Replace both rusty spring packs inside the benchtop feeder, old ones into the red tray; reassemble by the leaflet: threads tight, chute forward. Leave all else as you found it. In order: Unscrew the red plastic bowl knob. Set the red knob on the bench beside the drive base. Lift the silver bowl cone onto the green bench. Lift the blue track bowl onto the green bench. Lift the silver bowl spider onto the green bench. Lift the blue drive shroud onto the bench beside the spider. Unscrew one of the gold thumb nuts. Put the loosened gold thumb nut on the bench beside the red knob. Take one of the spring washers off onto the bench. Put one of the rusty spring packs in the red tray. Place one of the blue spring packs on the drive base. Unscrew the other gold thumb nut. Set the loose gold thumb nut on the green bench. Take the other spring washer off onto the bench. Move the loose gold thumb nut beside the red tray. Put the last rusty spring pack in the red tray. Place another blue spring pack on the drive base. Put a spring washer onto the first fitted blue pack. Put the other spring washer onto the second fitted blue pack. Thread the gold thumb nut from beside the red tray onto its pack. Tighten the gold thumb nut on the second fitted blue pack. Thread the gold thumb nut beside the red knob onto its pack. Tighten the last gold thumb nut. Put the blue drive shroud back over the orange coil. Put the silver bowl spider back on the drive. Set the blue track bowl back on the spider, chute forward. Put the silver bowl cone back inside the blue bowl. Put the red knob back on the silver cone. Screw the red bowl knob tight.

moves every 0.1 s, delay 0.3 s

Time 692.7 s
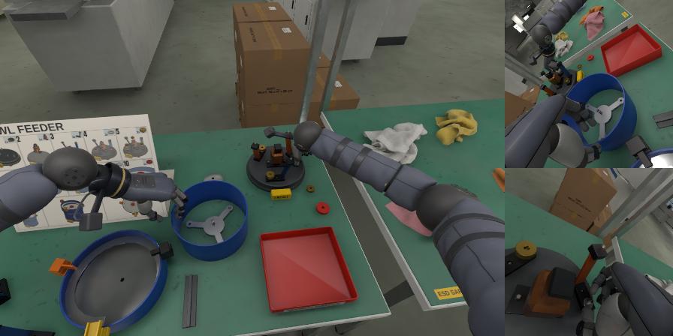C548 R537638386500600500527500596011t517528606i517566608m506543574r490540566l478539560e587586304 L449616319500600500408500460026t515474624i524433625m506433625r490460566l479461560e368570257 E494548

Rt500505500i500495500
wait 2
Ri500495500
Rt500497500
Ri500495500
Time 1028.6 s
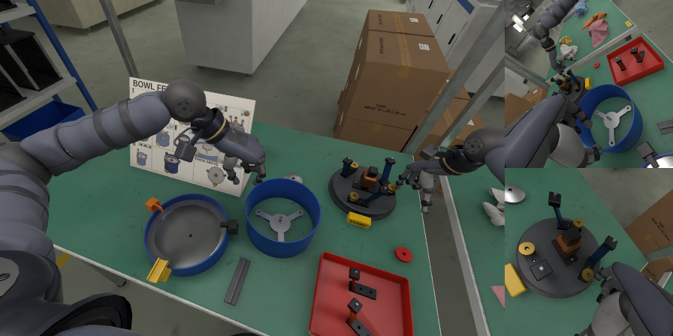C548 R608628340494593465494535594070t515488623i513603624m506543574r490540566l478539560e621567255 L495600332500600499400500505017t515476624i515431625m506457574r490460566l478461559e397570314 E520548

R496500495i503502499
R495500496
R494500496
R492500497i503500500
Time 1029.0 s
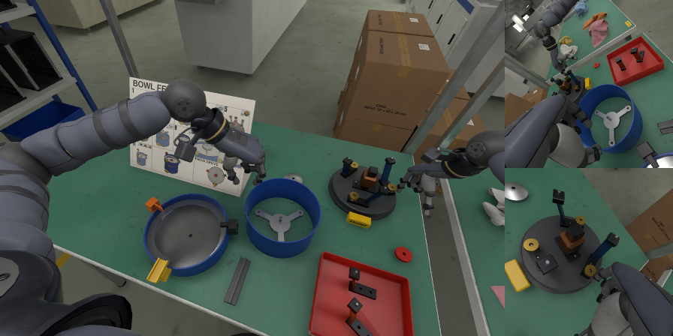C548 R607628338494593465494535594069t515488623i514601625m506543574r490540566l478539560e622567253 L495600332500600499400500505017t515476624i515431625m506457574r490460566l478461559e397570314 E520548

R492499498i503499501
R492499499i504499501
R492500500i503499501
R494500501i501498500
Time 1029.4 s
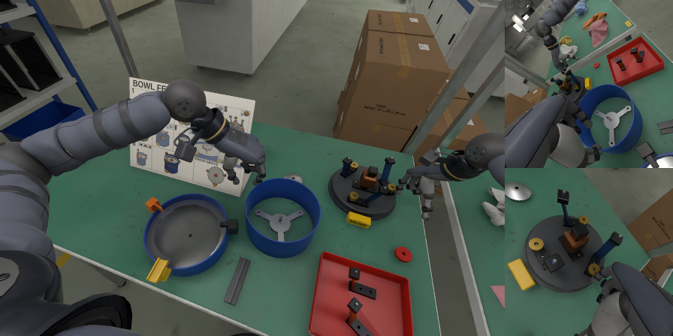C548 R605628336494593465495535594068t515488623i515599625m506543574r490540566l478539560e623567252 L495600332500600500400500505017t515476624i515431625m506457574r490460566l478461559e397570314 E520548

R495500502i500498500
R495499502i498505499
R496500502i498508498
R496500503i498507498
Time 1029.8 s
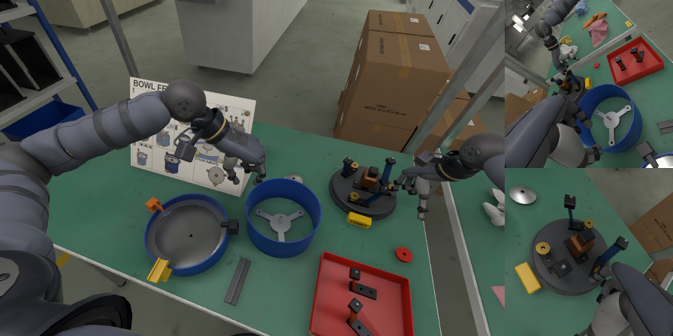C548 R602628336494593465494535594067t515488623i518597626m506543574r490540566l478539560e623567253 L495600332500600499400500505017t515476624i515431625m506457574r490460566l478461559e397570314 E520548

R496500505i498508497
R497499506i499509497
R498499508i499511496e497496506
R500499508i499511496
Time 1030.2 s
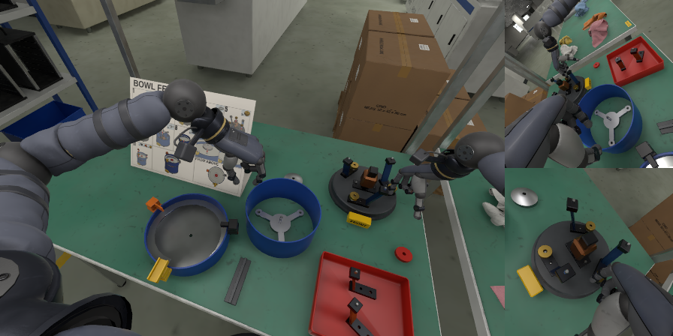C548 R601628337494593465494535593068t515488623i516599625m506543574r490540566l478539560e622568254 L495600332500600500400500505017t515476624i515431625m506457574r490460566l478461559e397570315 E520548

R502500508i498510496
R503501506i498504498
R504500505i498499500
R504499504i499494502
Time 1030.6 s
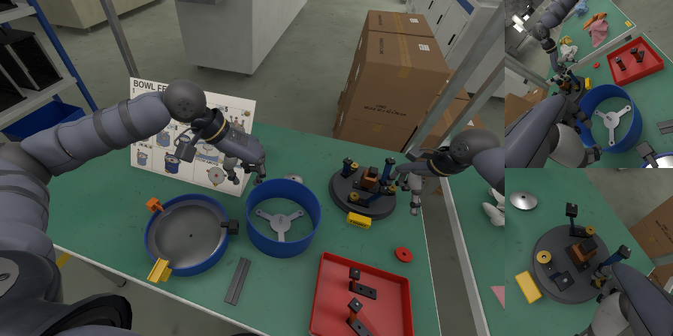C548 R600628340494593465493535593073t515488623i516609622m506543574r490540566l478539560e620567257 L495600332500600500400500505017t515476624i515431625m506457574r490460566l478461559e398570314 E520548

R505499503i499492503
R506500503i499490503
R507500502i499489503
R508500500i498489503
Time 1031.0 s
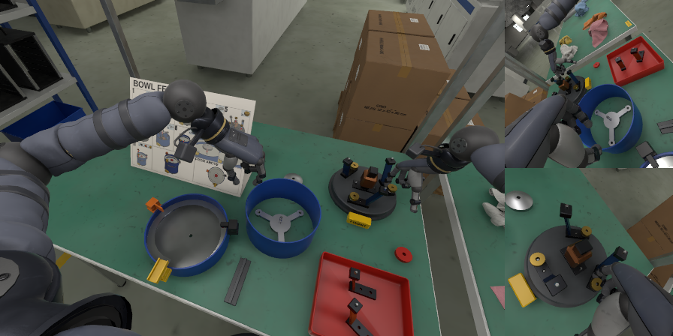C548 R601628342494593465493535593072t515488623i516608622m506543574r490540566l478539560e619567258 L495600332500600499400500505017t515476624i515431625m506457574r490460566l478461559e397570314 E520548

Ri497488503
R506500498i496487503
hold
R506500497500502499500i495488502
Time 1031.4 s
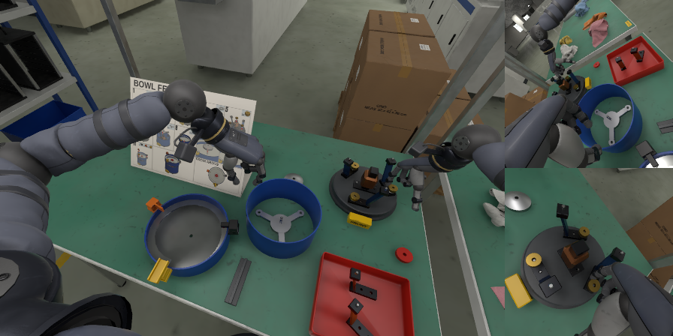C548 R603628343494593465492535594070t515488623i518604624m506543574r490540566l478539560e619567258 L495600332500600499400500505017t515476624i515431625m506457574r490460566l478461559e398570314 E520548

L502499499
Ri494488502
R501500499500500500500 L501499499
Ri494488502
L500500499
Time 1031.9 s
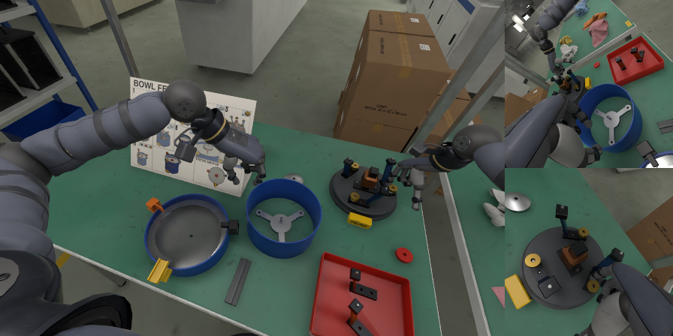C548 R603628343494594465492534594070t515488623i518603625m506543574r490540566l478539560e619567258 L495600332500600499400500505017t515476624i515431625m506457574r490460566l478461559e398570314 E520548

hold
hold
hold
hold
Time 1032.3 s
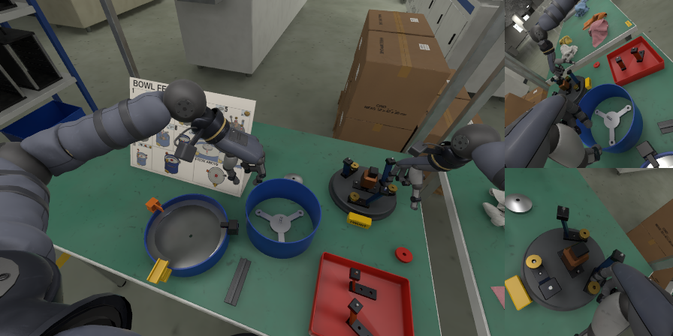C548 R602628344493594466491534594069t515488623i515601625m506543574r490540566l478539560e619567259 L495600332500600499400500505017t515476624i515431625m506457574r490460566l478461559e398570314 E520548

hold
L500499498
R503499497
R502499499500502499500
R502497500499503498500i498490502
R503491499 L501500499
R504486499500502499500
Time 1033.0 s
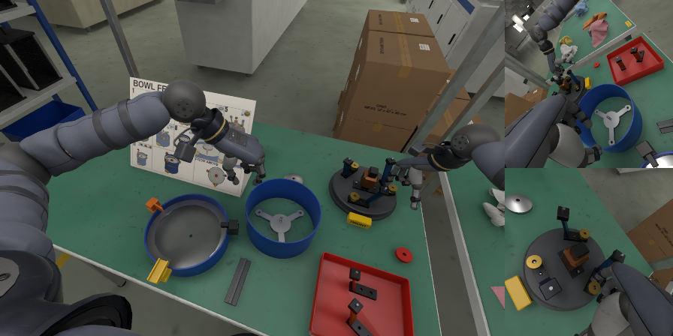C548 R602628344493594466492534594069t515488623i514601625m506543574r490540566l478539560e619567259 L495600332500600499400500505017t515476624i515431625m506457574r490460566l478461559e397570314 E520548

R507487500
R507492502i501505499 L500499499
R505496503i502512497
Ri502512497
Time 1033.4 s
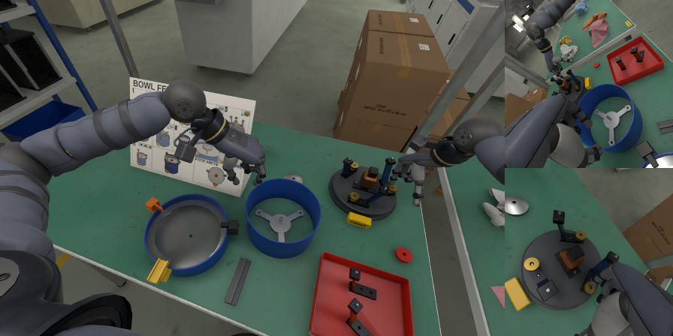C548 R603624344494594465494534594065t515488623i512592627m506543574r490540566l478539560e619565260 L495600332500600500400500505017t515476624i515431625m506457574r490460566l478461559e397570314 E520548

Ri502508498
R500499500
hold
hold
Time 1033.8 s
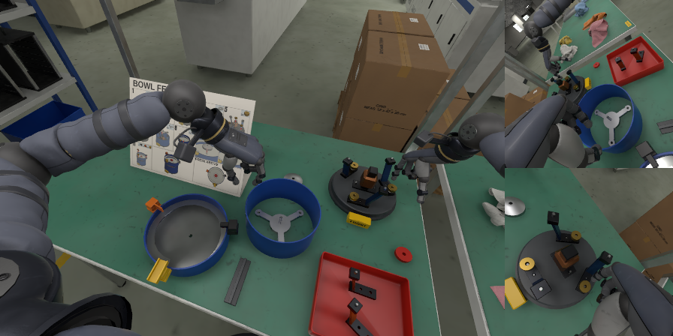C548 R604623345494594465495535594071t515488623i515604624m506543574r490540566l478539560e618565260 L495600332500600499400500505017t515476624i515431625m506457574r490460566l478461559e397570314 E520548

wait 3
R501500499 L501500500
hold
R500500499
hold
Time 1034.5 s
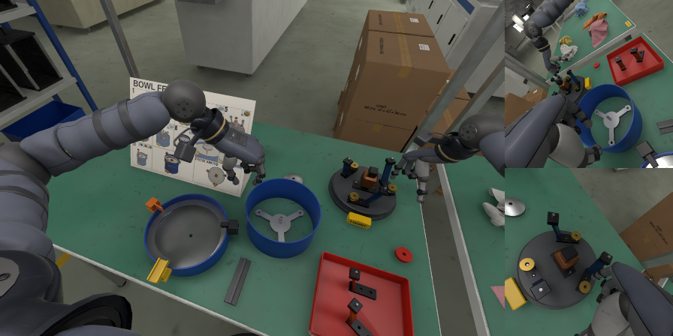C548 R604622345494594465495534594071t515488623i515606624m506543574r490540566l478539560e618565260 L495600332500600500400500505017t515476624i515431625m506457574r490460566l478461559e397570314 E520548

hold
hold
hold
hold
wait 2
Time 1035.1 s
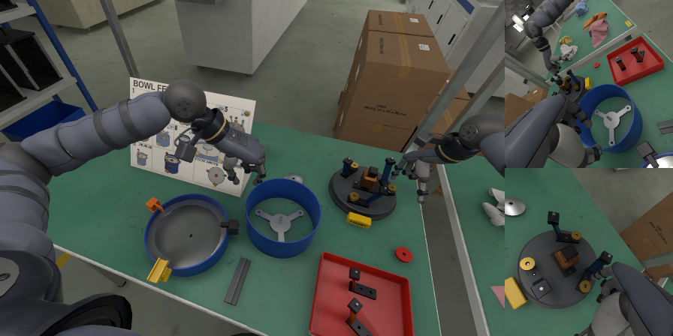C548 R604623345494594465495534594071t515488623i515606624m506543574r490540566l478539560e618565260 L495600332500600500400500505017t515476624i515431625m506457574r490460566l478461559e397570314 E520548

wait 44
R499505502
R498511503500499501500
R498513503
R498511501
R499507500
hold
hold
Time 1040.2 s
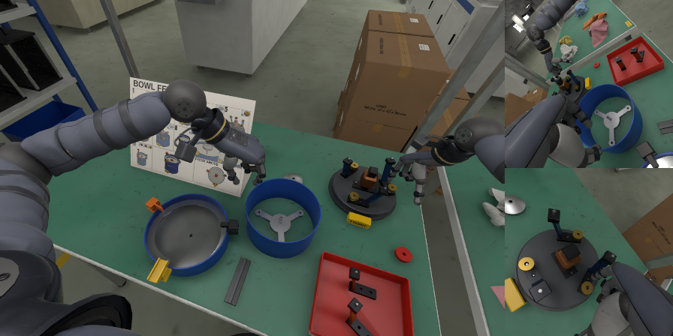C548 R604627346493593465493535594071t515488623i515606624m506543574r490540566l478539560e617567261 L495600332500600499400500505017t515476624i515431625m506457574r490460566l478461559e397570314 E520548

hold
hold
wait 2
R500499500
hold
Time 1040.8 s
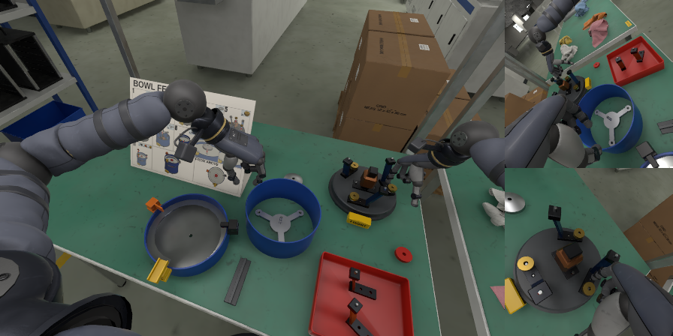C548 R604628346493594465494534594071t515488623i515606624m506543574r490540566l478539560e617567261 L495600332500600500400500505017t515476624i515431625m506457574r490460566l478461559e397570314 E520548

hold
hold
hold
hold
hold
hold
hold
hold
R500500500
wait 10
R500500500
R501500499
R503500497
R504501496
R504501496
R504500496
R504500496
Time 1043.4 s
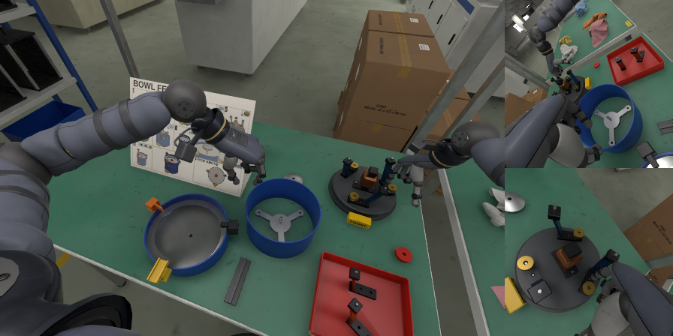C548 R604628345493594465494534594071t515488623i515606624m506543574r490540566l478539560e618567260 L495600332500600499400500505017t515476624i515431625m506457574r490460566l478461559e397570314 E520548

R503500495
R503500494
R503500494
R503500495500499500500
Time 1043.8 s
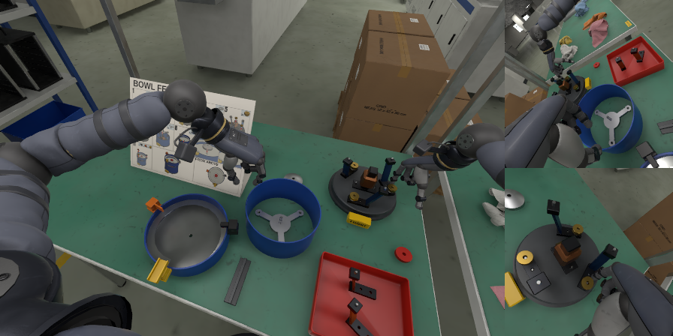C548 R606628344493594465494534594071t515488623i515606624m506543574r490540566l478539560e619568259 L495600332500600499400500505017t515476624i515431625m506457574r490460566l478461559e397570314 E520548

R502500494
R502500494i500496501
R502500493i500495502
R500500493500500500500i501494502
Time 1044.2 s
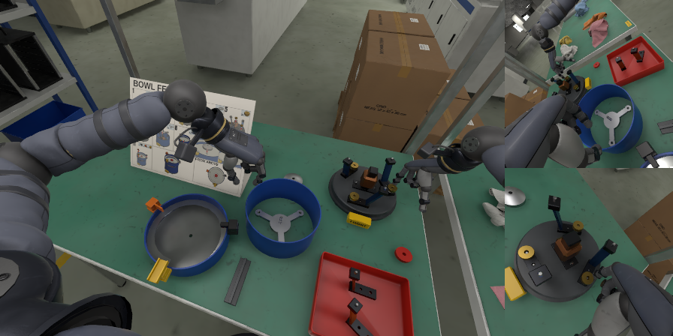C548 R607628342494594465493534594073t515488623i515609622m506543574r490540566l478539560e620568256 L495600332500600499400500505017t515476624i515431625m506457574r490460566l478461559e397570314 E520548

R498500493i501495502
R497500494i502494502
R495500495i502495502
R494499496i503497501
